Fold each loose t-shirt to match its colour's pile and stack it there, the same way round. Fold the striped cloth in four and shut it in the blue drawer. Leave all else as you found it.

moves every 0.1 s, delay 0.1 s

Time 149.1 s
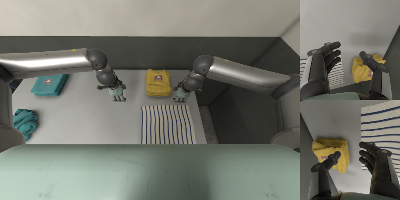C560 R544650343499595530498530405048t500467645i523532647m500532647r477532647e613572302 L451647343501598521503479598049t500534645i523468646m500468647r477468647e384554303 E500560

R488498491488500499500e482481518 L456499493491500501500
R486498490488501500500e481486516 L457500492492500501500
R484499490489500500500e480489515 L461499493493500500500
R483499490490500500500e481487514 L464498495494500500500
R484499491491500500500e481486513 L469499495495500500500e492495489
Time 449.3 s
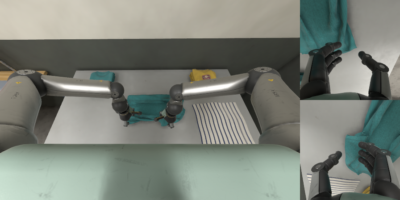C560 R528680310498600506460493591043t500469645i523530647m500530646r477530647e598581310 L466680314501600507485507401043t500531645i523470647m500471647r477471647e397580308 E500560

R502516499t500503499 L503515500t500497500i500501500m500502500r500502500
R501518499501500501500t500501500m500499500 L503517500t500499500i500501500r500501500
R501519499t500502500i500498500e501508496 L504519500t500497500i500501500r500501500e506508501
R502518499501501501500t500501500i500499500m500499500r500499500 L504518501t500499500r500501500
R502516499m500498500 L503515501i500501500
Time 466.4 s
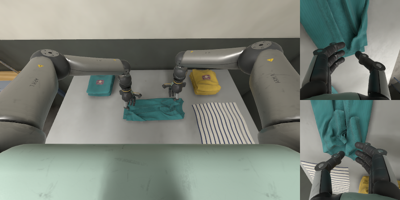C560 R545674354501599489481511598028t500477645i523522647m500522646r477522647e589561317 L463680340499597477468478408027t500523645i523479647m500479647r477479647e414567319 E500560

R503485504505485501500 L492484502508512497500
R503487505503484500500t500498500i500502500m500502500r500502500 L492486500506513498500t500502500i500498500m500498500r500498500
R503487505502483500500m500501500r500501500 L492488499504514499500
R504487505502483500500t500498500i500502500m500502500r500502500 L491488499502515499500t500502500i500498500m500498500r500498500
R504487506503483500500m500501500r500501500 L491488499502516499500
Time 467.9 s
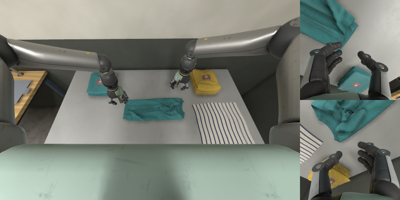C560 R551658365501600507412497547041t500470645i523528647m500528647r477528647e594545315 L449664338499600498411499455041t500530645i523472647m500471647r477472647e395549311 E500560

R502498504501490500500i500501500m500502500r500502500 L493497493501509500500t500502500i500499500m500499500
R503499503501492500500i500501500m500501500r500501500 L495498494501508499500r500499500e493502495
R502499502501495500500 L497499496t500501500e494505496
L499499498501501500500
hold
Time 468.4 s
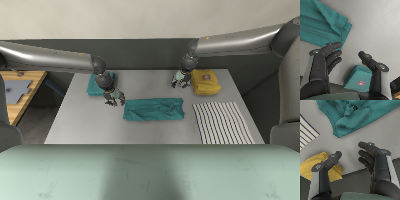C560 R552658367500600509406497534043t500469645i523530647m500530647r477530647e595544315 L446663336500600500406500467043t500532645i523471647m500471647r477470647e391549308 E500560

L500499499
B500500501
R500499498 B501497507
B503492520
B505487534
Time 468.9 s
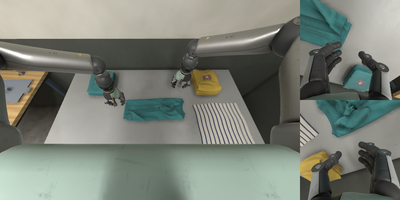C560 R552658367500600509406497534043t500469645i523530647m500530647r477530647e595544315 L446663336500600500406500467043t500532645i523471647m500471647r477470647e391549309 E500560

B508482547
B510478557
B511475565
B512474570
B513473574
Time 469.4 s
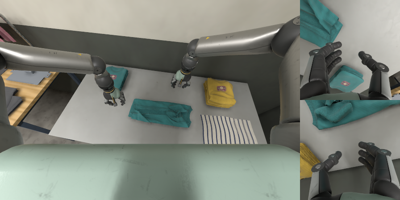C560 R552658367500600509406497534043t500469645i523530647m500530647r477530647e595544315 L446663336500600500406500467043t500532645i523471647m500471647r477470647e391549308 E500560

B512474571
B511475567
B510478559
B509481550
B506486538
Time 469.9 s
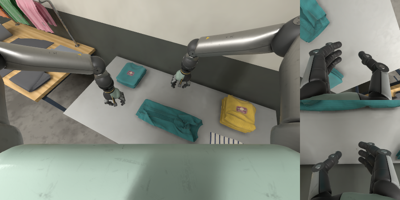C560 R552658367500600509406497534043t500469645i523530647m500530647r477530647e595544315 L446663336500600500406500467043t500532645i523471647m500471647r477470647e391549308 E500560

B504491526
B502496511
hold
hold
R500499499
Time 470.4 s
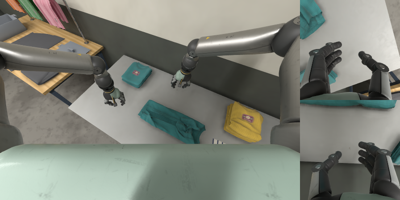C560 R552658367500600509406497534043t500469645i523530647m500530647r477530647e595544315 L446663336500600500406500467043t500532645i523471647m500471647r477470647e391549308 E500560

hold
hold
R498499499500496500500 L502499499500501500500
R496499499500493500500t500499500e496503502 L503499499500502500500
R495499498500491499500e496503502 L503499499500503500500
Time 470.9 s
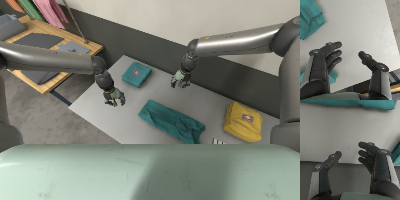C560 R551658367499600509404497529043t500469645i523530647m500530647r477530647e594544315 L447663336500600500405500468043t500532645i523471647m500471647r477470647e391549308 E500560

R495500498499490499500e494503503 L503499499500503500500i500499500m500499500
R495499499499489500500e497505502 L504499498500503500500
R495500499500489500500i500501500m500501500r500501500e497508502 L504500498500504500500
R495500498500488499500e497507502 L504500499500504500500
R494500498499488499500e491503504 L504500499500504500500t500501500r500499500
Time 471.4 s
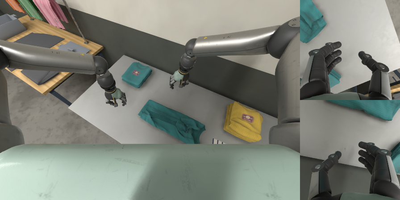C560 R548658367499600508400498509044t500468645i523530647m500530647r477530647e594546316 L449663335500600500403500474044t500532645i523470647m500470647r477470647e393549310 E500560

R492500498499487500500 L505500498501504500500
R492500498500487500500t500499500 L505500498501504500500
R492500498500487499500 L506500499500504500500
R492500498499486499500 L506500499500505500500
R492501498499485499500 L506500498500505500500
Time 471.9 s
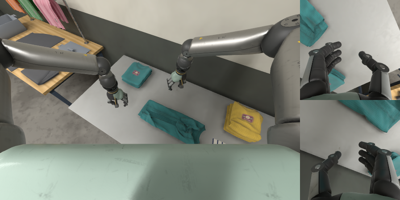C560 R543659366498600506401499483045t500468645i523531647m500530647r477530647e589545318 L452663335500600501402500483045t500532645i523470647m500470647r477469647e395549311 E500560

R493501498499485499500t500499500i500501500m500501500r500501500 L506500498500504500500i500499500m500499500
R491501498499484500500 L507500498500505500500
R491501497500484500500 L507501498500505500500
R491502497500483499500 L507501498500505500500
R491502497499483499500t500499500i500501500m500501500r500501500e488506504 L507501498500505500500t500501500r500499500
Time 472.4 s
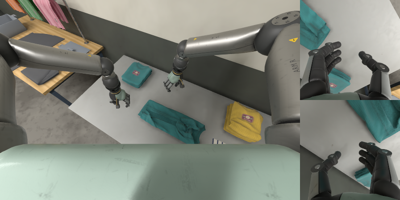C560 R539660366498600504411500454047t500467645i523531647m500531647r477531647e584545319 L455664335500600500400500492045t500532645i523469647m500469647r477469647e398550313 E500560

R490502497499483499500e491505503 L507501499500506500500
R490502497499483500500e489503503 L508501499500506500500
R490501497499482499500e489504503 L508501498500505500500
R490501497499482499500t500499500i500501500m500501500r500501500e490508503 L508501498500505500500t500501500i500499500m500499500r500499500
R489503496499482499500 L508502497500506500500
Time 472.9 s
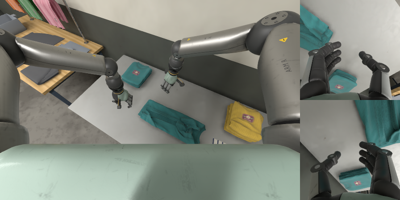C560 R533660364499600501431500427048t500466645i523532647m500532647r477532647e580546320 L459664334500600500400500502046t500533645i523469647m500469647r477469647e402550315 E500560

R489503497500482499500e489508503 L508502498500506500500
R489503497500482499500e489509503 L508502498500506500500
R489503496499482500500 L509502498500506500500i500499500
R489502497499482501500 L509502498500505500500
R489503496499482501500 L509502498500506500500
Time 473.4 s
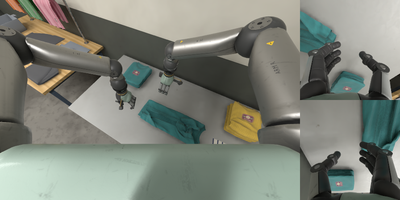C560 R527663363499600500460499408049t500466645i523533647m500532647r477532647e574549322 L464667334500600500401500513047t500533645i523468647m500468647r477468647e406551317 E500560

R489503496499482501500 L509502498501506500500
R489504496498481501500e489510502 L508502498500506500500t500501500m500499500r500499500
R489504496498482501500e490510503 L508502497500505500500
R490504496499483501500 L509502498500505500500
R489504496499482501500 L509503498500506500500
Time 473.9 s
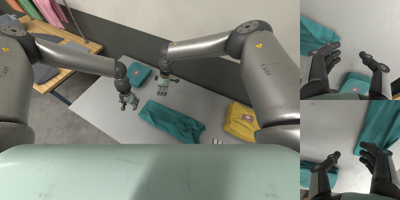C560 R521666362498600496494496400049t500466645i523533647m500533647r477532647e569551323 L468668333500600500403500524048t500534645i523468647m500468647r477467647e410552318 E500560

R489504495499482501500e487506501 L509502498500506500500
R489505495499483501500e489511502 L509502497501505499500
R490505495499484501500e489510501 L509503498502505498500
R490505495499484501500e487507501 L508504498501505498500
R489505495499483501500e485505500 L508503498501504498500
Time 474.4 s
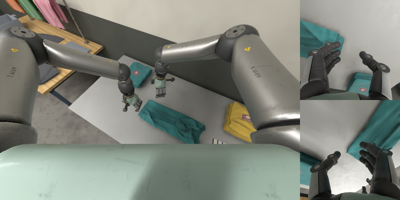C560 R515669360498600493526494404049t500466645i523533647m500533647r477532647e563554323 L473670333502600501406501534049t500534645i523468647m500468647r477467647e413554320 E500560

R490506495499484501500e486507500 L509503497502504498500
R490505496499485501500e488509499 L509504497502505498500
R490505496499485502500e488508500 L508504497501505498500e507502501
R491505495499486501500 L508504498501504498500
R491504495499486501500 L509503499501504498500
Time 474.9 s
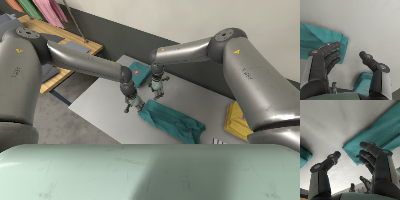C560 R509672358498600491553493416049t500466645i523533647m500533647r477532647e557557323 L478672332506600503409504542049t500534645i523468647m500468647r477467647e416554320 E500560

R491505495499486501500e488509498 L507505497501503499500
R491505496499487501500e488511498 L507504498501503499500
R492505496499488501500e488510498 L507504498501504499500
R493504496500488501500e488505499 L507504498501504498500
R493504495500489501500e488503499 L507504498501503498500
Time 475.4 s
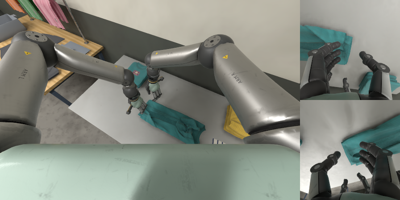C560 R504675356499599489573493432049t500466645i523533647m500533647r477532647e551560322 L482676331509600504412506548049t500534645i523468647m500468647r477467647e418557321 E500560

R493504495499490500500e488507497 L506503498501503499500
R493504496499490500500e489511497 L506503497501503499500
R494503497500491501500e490509499 L506503498501502499500
R495502497500492501500e491505498 L506502498501502499500
R498501497500495501500 L504501498
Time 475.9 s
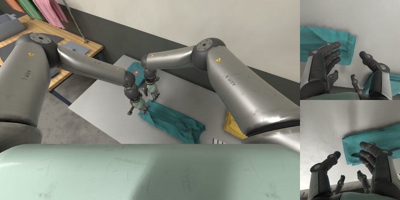C560 R500677355500599487584493446049t500466645i523533647m500533647r477532647e547563322 L485678331511599505415507552049t500534645i523468647m500468647r477467647e419559321 E500560

R500501497
hold
hold
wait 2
R501505499500500499500t500499500i500501500m500501500r500501500 L501505499t500501500i500499500m500499500r500499500
R501511499 L501512499i500498500
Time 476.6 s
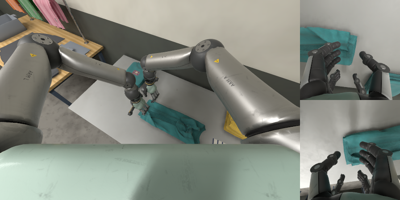C560 R500679355501599487585493447049t500466645i523533647m500533647r477533647e546564322 L485678331511599505415507553049t500534645i523468647m500468647r477467647e419559321 E500560

R500516498t500498500i500502500m500502500r500502500e492522496 L502517499500500499500t500502500m500498500r500498500
R500518499i500501500e492526494 L502519499r500499500e500520499
R502519498499500499500t500498500i500502500m500502500r500502500e488523492 L502519499t500502500i500498500m500498500r500498500
R501518499i500501500e485521491 L501519498499500499500r500499500
R501516498t500498500i500502500m500502500r500502500e487519492 L501516499t500502500i500498500m500498500r500498500e502516498
